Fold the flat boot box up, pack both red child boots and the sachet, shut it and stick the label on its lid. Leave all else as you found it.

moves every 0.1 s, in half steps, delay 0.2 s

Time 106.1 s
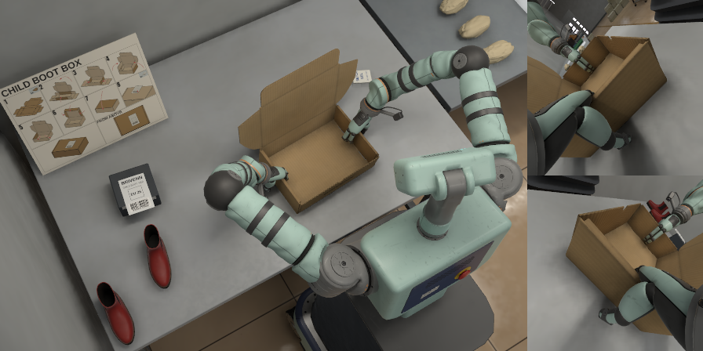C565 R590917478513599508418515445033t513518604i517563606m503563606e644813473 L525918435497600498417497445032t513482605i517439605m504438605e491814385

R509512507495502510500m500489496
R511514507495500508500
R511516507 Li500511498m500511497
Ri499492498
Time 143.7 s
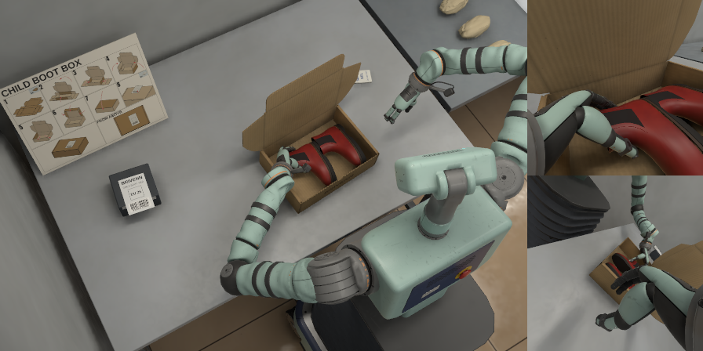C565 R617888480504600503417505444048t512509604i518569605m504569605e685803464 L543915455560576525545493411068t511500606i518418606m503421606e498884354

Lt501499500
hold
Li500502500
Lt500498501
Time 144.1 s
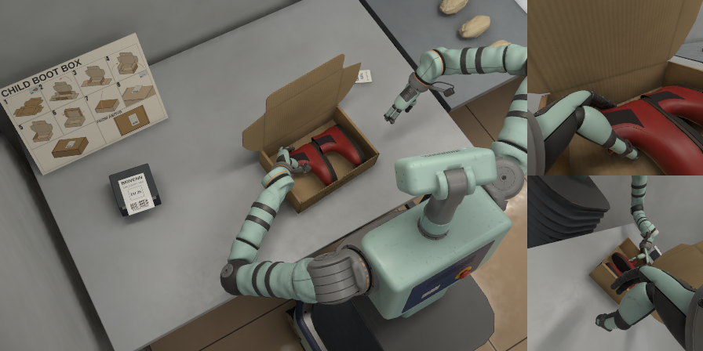C565 R617888480504600503417505444048t512509604i518569605m504569605e685803464 L543915455560576525546493411071t511502606i518417606m503420606e499884354

Lm501500500
hold
R500498502502500500500t500498500i500503500m500502500 L498500496t500497501
R500498520508510505500t500492500i500508500m500508500 L487480493
R500500540515522508500t500487500i500513500m500513500 L471456485t500496501i499502501m500501500
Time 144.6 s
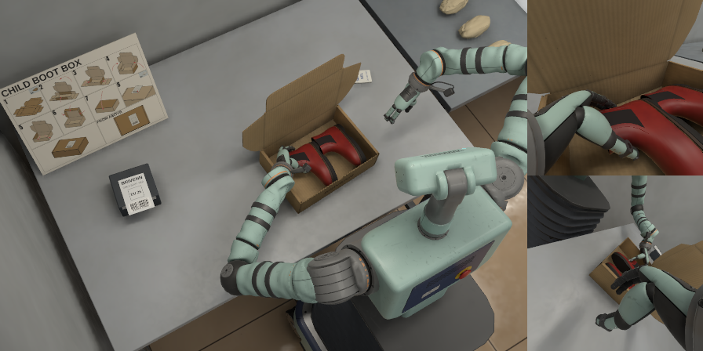C565 R617888480504600503417505444048t512509604i518569605m504569605e685803464 L543915455560576525546493411071t511502606i518418606m503419606e499884354

R499502548519526510500t500486500i500513500m500514500 L470436479
R497506550519524510500 L475430475m500502500
R492512555517522508500m500504500 L479428470
R483518563515522508500 L478430461t500503500i500499500m500496500
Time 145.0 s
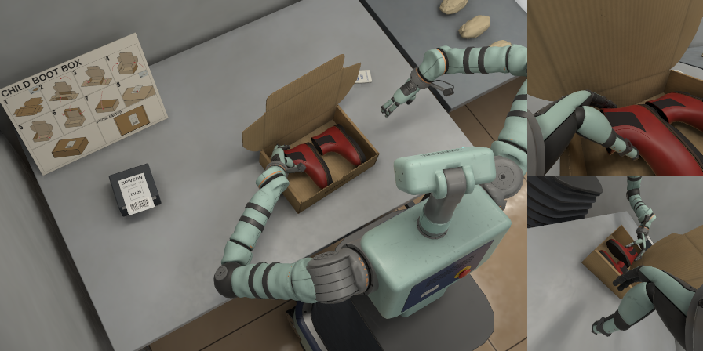C565 R617889489500599512410505456071t512497605i518582605m503581605e688804463 L538907452561575527546494411070t512500606i518418606m503419606e494880351

R476524570513520507500 L471440453t501506499i501497499m500494500
R470530573511516507500 L462454444t501507499i501496499m500494500
R468534575513516507500 L447472436t501506499i500496499
R465536577513516507500 L433488432t500505499i500496499
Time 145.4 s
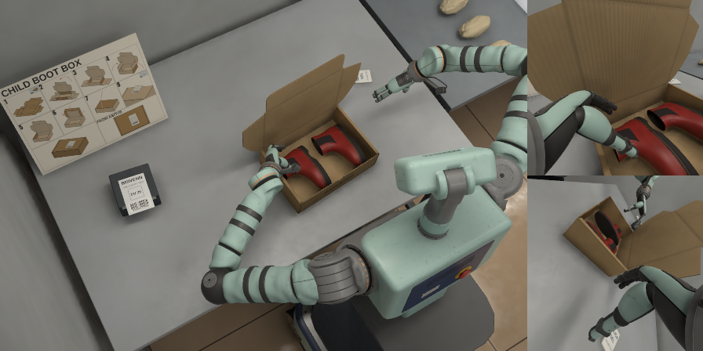C565 R613894503497597522404504472080t512493604i518585605m503585605e684808466 L533893444561574527546495411071t512501606i517418607m503417606e486870344

R465536577511514505500 L426494440i500497499
R466536575511514505500 L425496454e492444441
R471530565511512505500 L422496479
R476524554510510505500 L419496501
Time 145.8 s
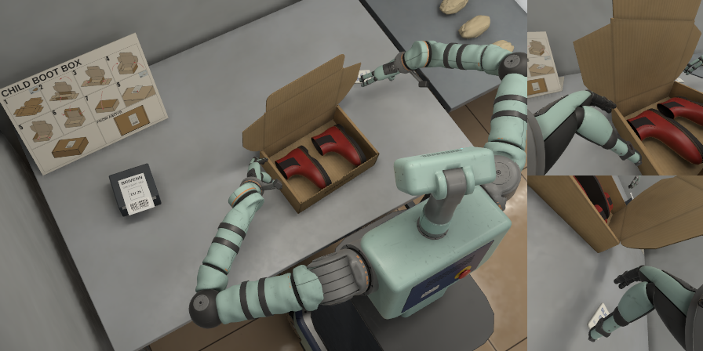C565 R606902521496595530402501483080t512493604i518585605m503585605e674819472 L519889430561574527546495411081t513507604i518415606m503414606e482856326

R482518536506508505500 L428494518
R490510521504506502500 L439492525
R497502508 L458494519
R500498500 L475496511
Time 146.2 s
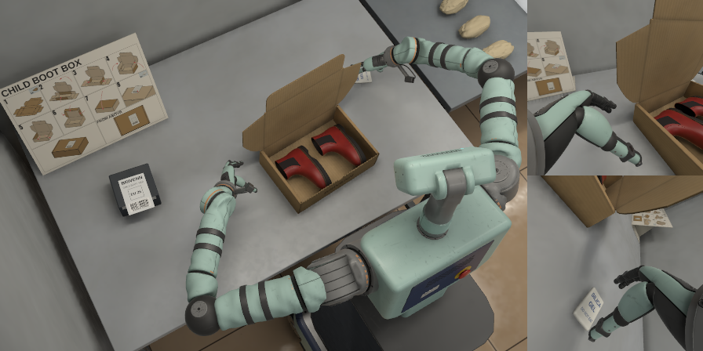C565 R600908533495593536400498491080t512493604i518585605m503585605e666829475 L502889429562574527546494411081t512508604i518415606m503414606e481849323

L489496505
hold
hold
R502510504
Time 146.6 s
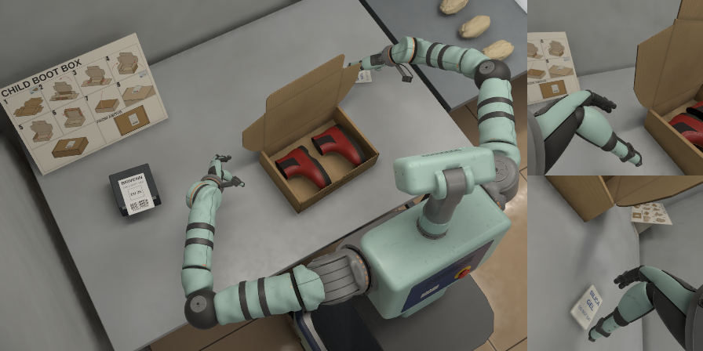C565 R599908535495593537400498492080t512493604i518585605m503585605e665830475 L495888433562574527546494411081t512508604i518415606m503414606e480850326

R501526508502500502500
R499538510
R501544510
R502538504
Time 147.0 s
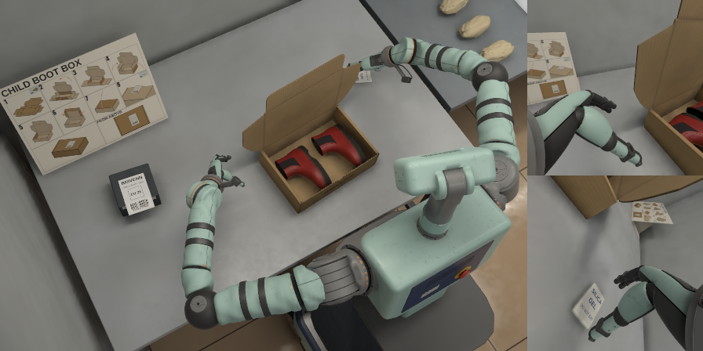C565 R599912536495593537400498492080t512493604i518585605m503585605e664833475 L495888433561574527546494411081t512508604i518415606m503414606e480850326

R502526498
R502510498
R500502496
hold
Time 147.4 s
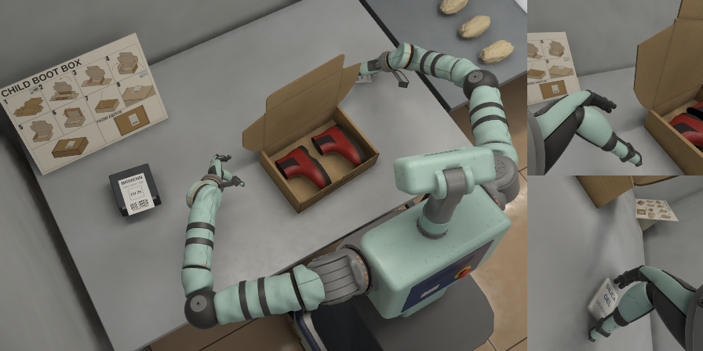C565 R599920537494593537400497492080t512493604i518585605m503585605e661842474 L495888433561574527546494411081t512508604i518415606m503414606e480850326

Rt500503500i500497500m500497500
Rt501509500i500491500m500491500
Rt501512500i500488500m500487500
Rt500512500i500488500m500488500
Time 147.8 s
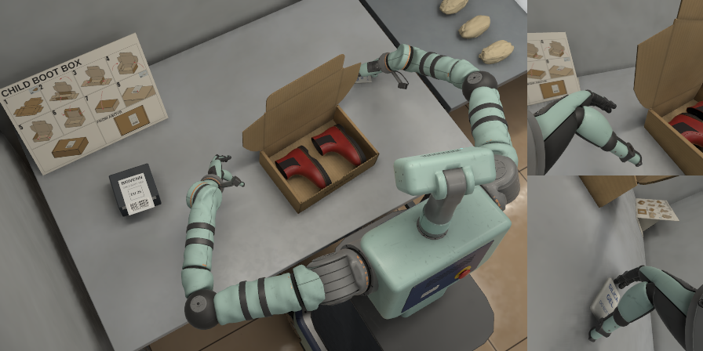C565 R599921537494592538400497492079t512493604i518585605m503585605e661842474 L495888433561574527546494411081t512508604i518415606m503414606e480850326

R502498498i500494500m500497500
Rt500504500i500498500
R502496498t501507501i500497501
R502484498t501506501m500498500
R500468498t501508500i500494500m500496500
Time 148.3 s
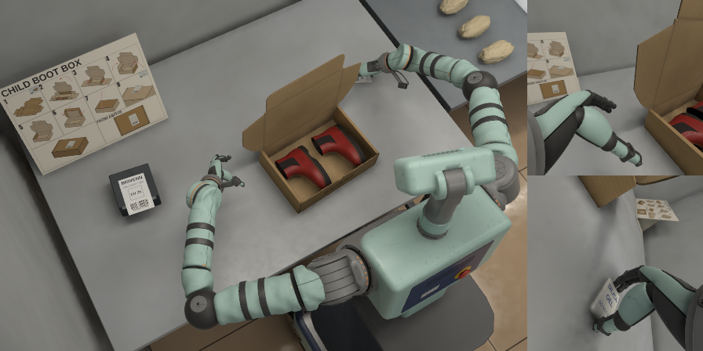C565 R599921537494592538400497492060t512502604i518576605m503575605e661842474 L495888433561574527546494411081t512508604i518415606m503414606e480851326

R501454494t500507500i500493500
R503444492
R503444490
R501450492
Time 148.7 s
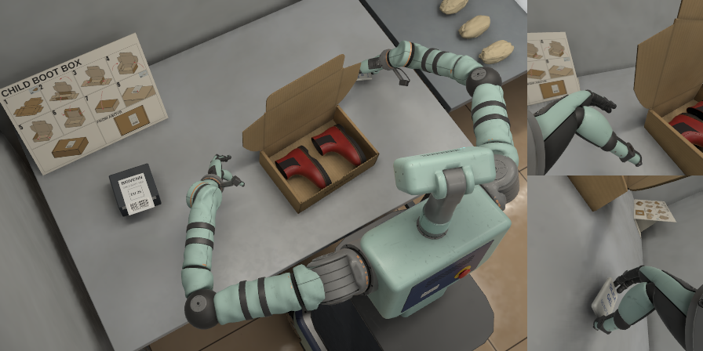C565 R599915537494592538400497492057t513504605i518576605m503573605e663837475 L495888433561574527546494411081t512508604i518415606m503414606e480850326

R501462494
R502474496
R502486496
hold
